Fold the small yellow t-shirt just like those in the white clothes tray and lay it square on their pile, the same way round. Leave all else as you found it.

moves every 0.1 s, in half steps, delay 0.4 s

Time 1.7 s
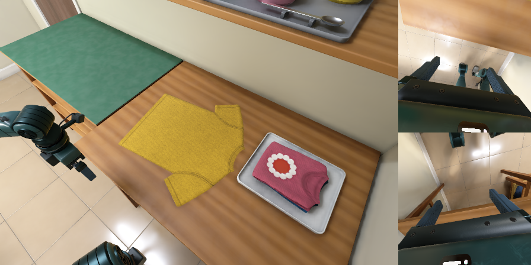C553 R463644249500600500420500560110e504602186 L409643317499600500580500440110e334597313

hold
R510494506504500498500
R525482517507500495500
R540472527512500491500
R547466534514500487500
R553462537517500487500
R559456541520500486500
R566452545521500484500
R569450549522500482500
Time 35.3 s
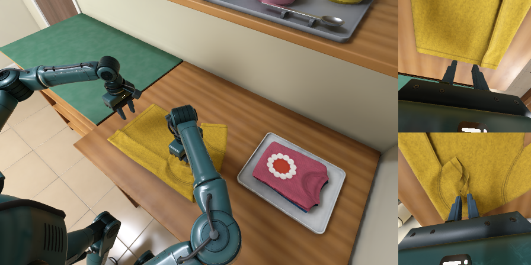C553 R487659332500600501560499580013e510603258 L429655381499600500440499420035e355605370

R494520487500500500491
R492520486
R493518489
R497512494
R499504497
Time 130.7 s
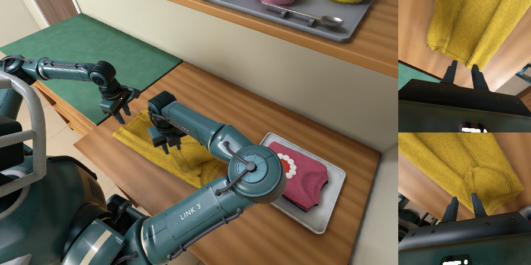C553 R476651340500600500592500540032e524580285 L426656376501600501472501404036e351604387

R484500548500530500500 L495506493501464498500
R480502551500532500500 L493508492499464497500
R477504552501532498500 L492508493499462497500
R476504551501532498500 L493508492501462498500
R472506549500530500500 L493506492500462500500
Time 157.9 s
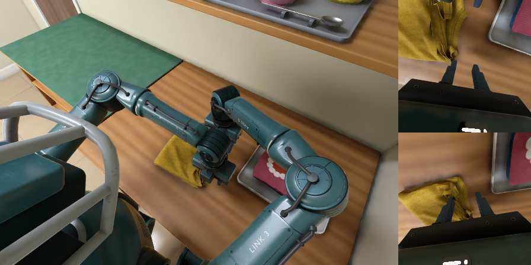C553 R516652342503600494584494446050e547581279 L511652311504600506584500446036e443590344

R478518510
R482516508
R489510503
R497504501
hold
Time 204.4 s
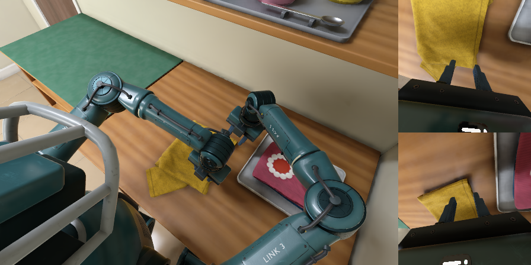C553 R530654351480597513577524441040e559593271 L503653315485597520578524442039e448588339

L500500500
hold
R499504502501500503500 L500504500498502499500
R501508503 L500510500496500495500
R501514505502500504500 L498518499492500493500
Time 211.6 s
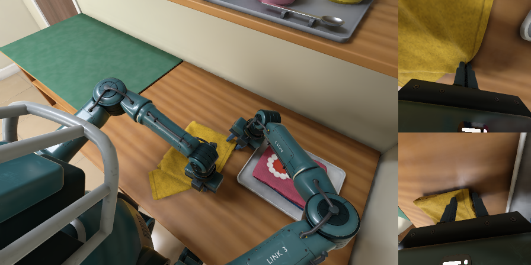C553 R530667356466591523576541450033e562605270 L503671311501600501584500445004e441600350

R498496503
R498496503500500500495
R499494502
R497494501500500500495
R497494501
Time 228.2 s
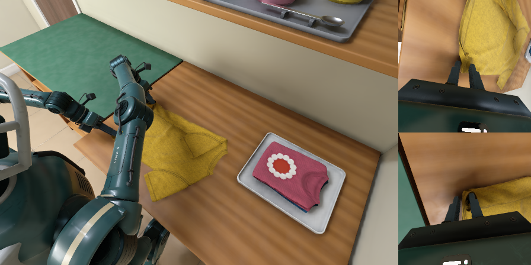C553 R443667411529595507582479446027e455605338 L414667367559581498571447454026e307616373

R489490507503500506500 L485490510501502505500
R487476506507500508500 L481484512502502513500
R484472507507500508500 L480480514503504515500
R487474506506500510500 L483482513504504514500
R491484504 L491490508502502508500
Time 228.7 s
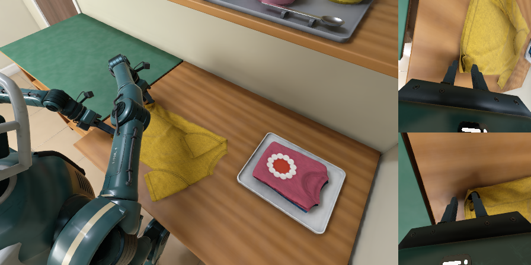C553 R440667413526596509582483446034e453606338 L412666369559581498571447454032e304615371

L496496502
hold
hold
R500500500
hold
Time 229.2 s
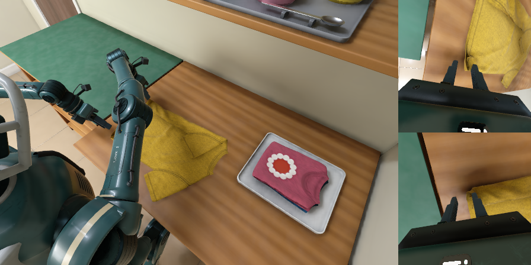C553 R437661414519597514583491445034e455603337 L408663372550587499575456451032e305612372

R500492500e504498500 L500494500e502486501
R500480500e504486500 L500480500e502474501
R500466500e503468499 L500466500e502464501
R500456500e500454500 L500456500e502456501
R500446500e500448500 L500446500e502450501
R500440500e500448500 L500440500e502448501
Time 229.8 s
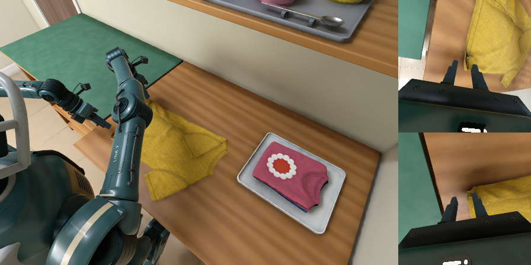C553 R437659414519597513583491445034e456602338 L408660372550587499575456451032e305610372

R500444500e500450500 L500444500e502450501
R500454500e500452500 L500454500e502454501
R500458500e500454500 L500456500e502454501
R499456502e500454500 L500456500e500454500
R500454500e500454500 L500454500e500454500
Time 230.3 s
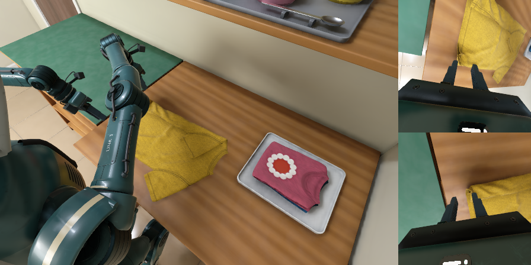C553 R437645414519597514583491445034e456589337 L408646372550587499575456451032e305597372

R500454500e502454501 L500454500e500454500
R500456500e503454499 L500456500e500454500
R500464500e502458501 L498464499e502456501
R500476500e500470500 L498476499e500468500
L500490500
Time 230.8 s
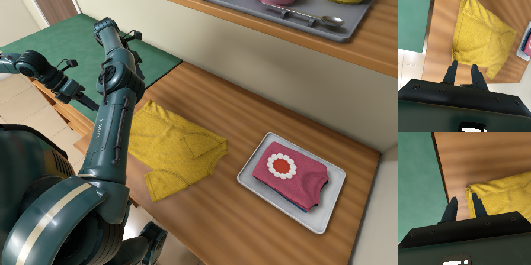C553 R437633414519597514583491445034e456576337 L408634372550587499575456451032e305585372

hold
hold
hold
hold
R501500494500498500500 L500502500505512503500
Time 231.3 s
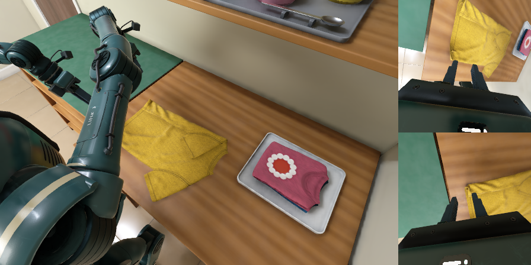C553 R437628414519597513583491445034e456570338 L408629372550587499575456451032e305578372

R502502488500496500500 L500506500511524504500
R505502482499496502500 L500508500513530505500
R504502477499494502500 L500510500513532505500
R504502472499494502500 L500508500513532505500
R506504469499494502500 L500508500513532505500
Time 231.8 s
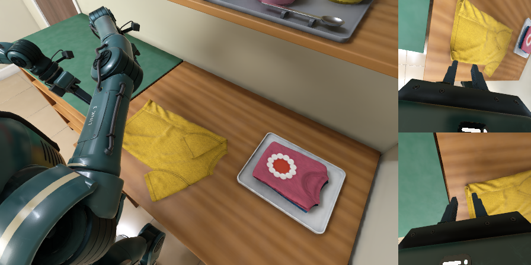C553 R437628413519597514584491446034e458569337 L408629372549587498571459443032e305578372

R507504467496492502500 L500508500513532505500
R508504466496492502500 L500510500513532505500
R507506463496492502500 L501508498516532504500
R508506461496490502500 L501508498516534504500
R509506457498490503500 L498510499515534506500e514492508
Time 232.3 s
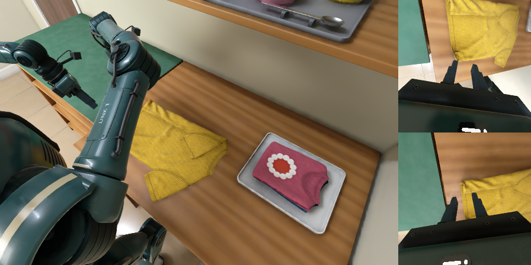C553 R438628406517598514587492452034e469564335 L408632372544590495552470420032e308579374

R510508455498488503500 L500510500515534506500
R510508450496488502500 L501508498515534506500
R511508449496488502500 L501510498515536506500
R509508448496488502500 L500510500516536504500
R510508446496488502503 L500510500516536504500
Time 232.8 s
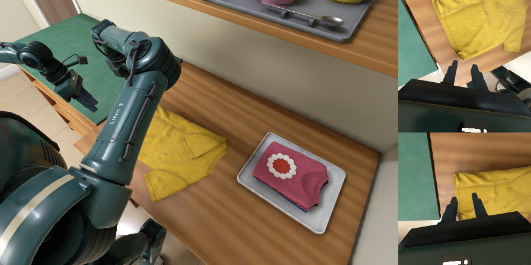C553 R441630395513598513591493460034e481560331 L408634372538592495525484404032e311578376

R511508444496486502500 L501510498515536506500
R513510441495486501500 L501510498515536506500
R514510439494486503500 L501510498515536506500
R512510438495486504500 L499512497513536505500
R512510438496484502500 L501512498511538504500e506496506
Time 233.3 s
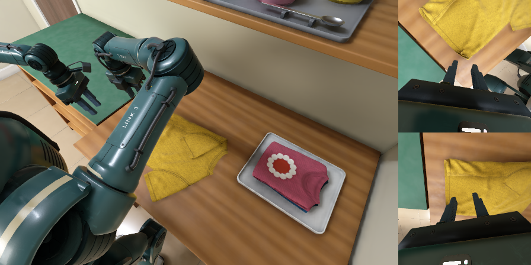C553 R443632380510599512596494471037e492558325 L408637371532595496492498400032e315578378

R515510437496484500500 L501510498510538503500e504496505
R515510437496484500500 L501510498508538502500e507498504
R513512436495484501500 L500512496508538502500
R513514436496484502500e529498470 L502512497508538502500
R514516439496484502500 L501512498508538502500
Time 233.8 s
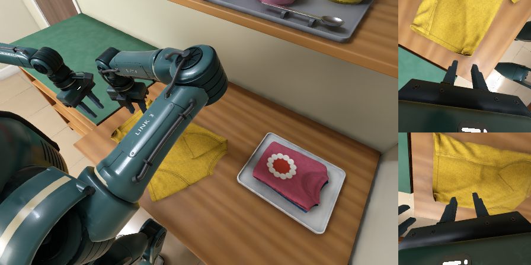C553 R447635364506599510599495485037e502557317 L408640371527596497458509409032e318578380

R514516439495484501500 L499512497508538502500
R514518439495484501500 L500512496507538504500
R513520441496484500500 L500514496507538504500
R514522443497484501500 L502514497508538502500
R513522445497484501500 L502514497508538502500
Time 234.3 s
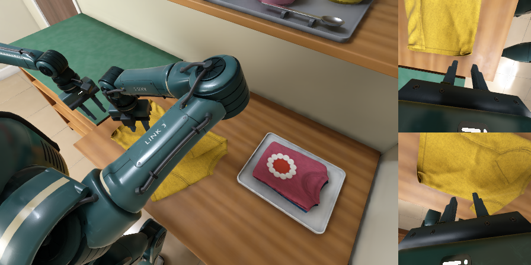C553 R451639347504600507600496500037e511557309 L408643370524597494429513431032e321579381

R512524447495486501500 L502514497508536502497
R512526451495486501500 L502514497508536502500e513496505
R512530454497486501500e514512483 L501514498506536501500
R511530456497486501500 L502514497506536501500
R509530459497486501500 L500516496506536501500
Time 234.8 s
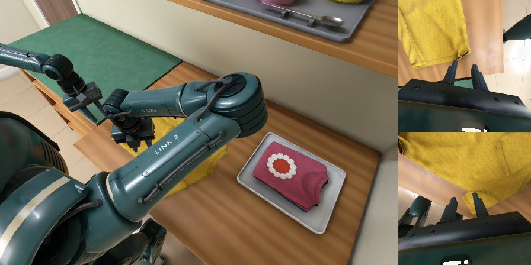C553 R454644332502600504599498515037e517560302 L408647369519598493409515460030e324580382

R509532464497488501500 L500516496506534501500
R511532465497488501500 L502516497504534500500
R509532468500490500500 L502518497503532499500
R508532470500490500500e511532488 L502518497504532498500
R508530474498490499500e516544484 L501516498504532498500
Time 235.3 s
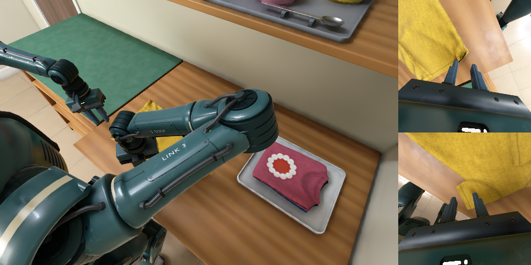C553 R457653321501600502596499527037e521565298 L409651368516598493401516493029e327580384

R507530476498492499500 L501516498504532498500
R506528478499492502500e514538480 L502518497503530499500
R505524480499492502500e514540476 L500518496504530500500
R505522482500494500500e512536479 L501516498505530499500
R506520485500494500500e508528486 L501516498504528498500
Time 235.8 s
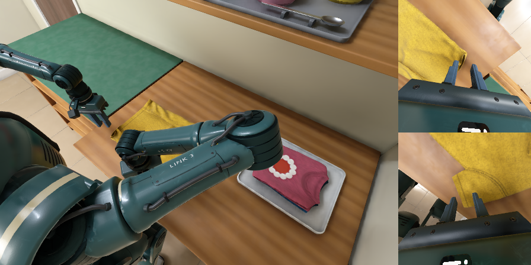C553 R459661313500600501593499536037e524574294 L409655367515598492404517523029e328582384

R505518487e505526482 L501516498503528499500
R504516489500496500500e507522483 L502516497503526499500
Re503514490 L501510498501516498500
hold
hold
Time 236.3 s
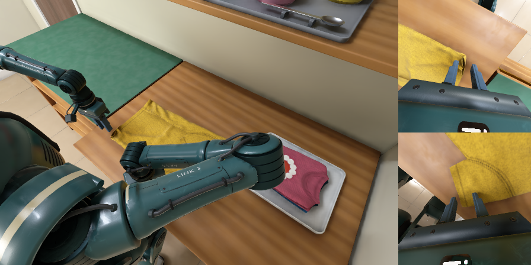C553 R460667309500600500591500541037e527583289 L409660366514599491414517549029e330584385

hold
R500502500
R500510500
R498516499
R500514500
R500508500
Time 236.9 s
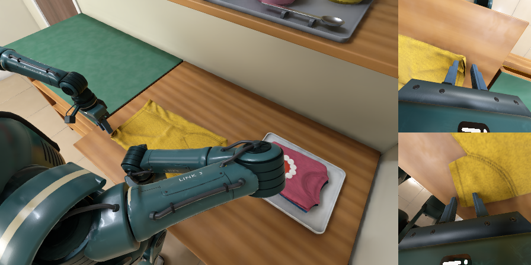C553 R461668308500600501591500542037e528584288 L409661366514599490418517555029e331585385

R500506500
R500506500
hold
R500504500500500500495
hold
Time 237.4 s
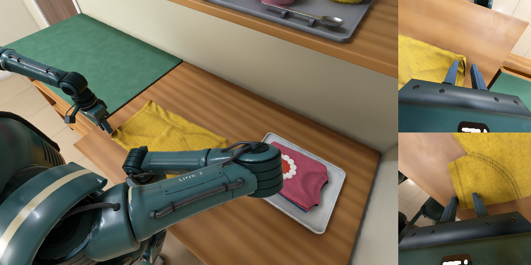C553 R460671308500600501591500542037e527586288 L409661366514599490418517555029e331585385

R500504500499500502500
R498504499499500502497
hold
hold
R499504497499500502496
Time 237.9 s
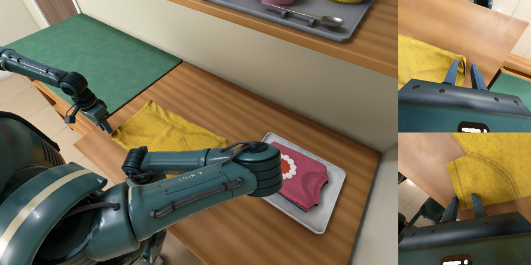C553 R461671308500600501591499542032e527586289 L409661366514599490418517555029e331585385

hold
R499504497499500502495
hold
R498504499497500501495
hold
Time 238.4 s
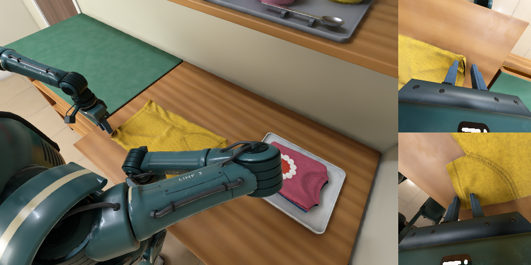C553 R461671308500600501591499542026e527586288 L409661366514599490418517555029e331585385

hold
hold
R498506499499500502495
hold
R499504497499500502497
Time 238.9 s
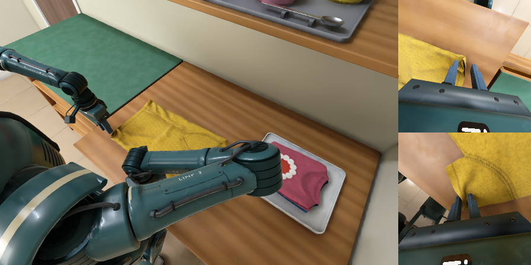C553 R461671308501600500591499542017e527586289 L409661366514599490418517555029e331585385

hold
R499504497499500502497
hold
hold
hold
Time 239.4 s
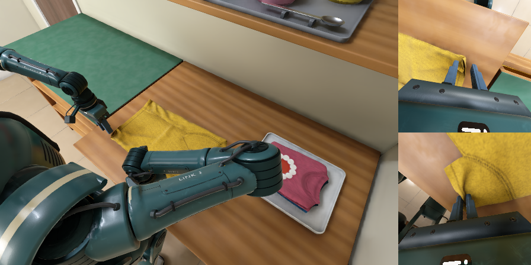C553 R461671308500600500591500543009e527586289 L409661366514599490418517555029e331585385

hold
hold
R500506500
hold
hold
R498504499
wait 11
R501506498
hold
R500504500
hold
hold
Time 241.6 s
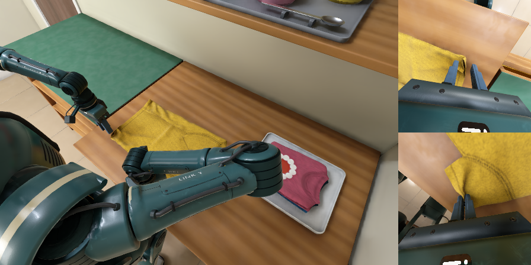C553 R460671308500600500591500543005e527586289 L409661366514599490418517555029e331585385

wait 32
L503506499
L503514499500502500500
L505522499
L505524499
L506526497
L506526497
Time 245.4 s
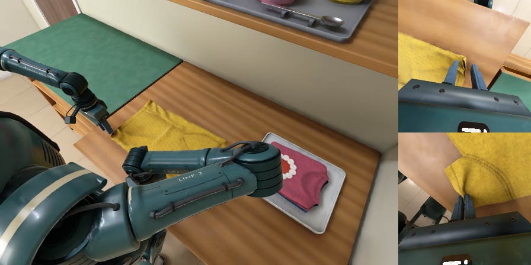C553 R460670308500600500590500543005e527586288 L410663366514599490418517555029e331585385

L505522499
L503518499
hold
hold
L500500500
